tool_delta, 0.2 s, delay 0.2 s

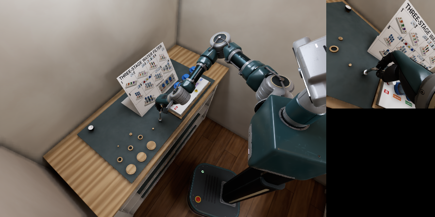R -9 830 562, 0 100 0, -80 0 60, 5, tips 14 38 124, 24 57 126, 6 59 125, -10 40 64, -21 39 58. Base. Camera 954, 0 82 57, 100 0 0

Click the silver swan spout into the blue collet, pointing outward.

R490504437500500500495t501511496i499494498m500495498r500500496l501500497 B500500500
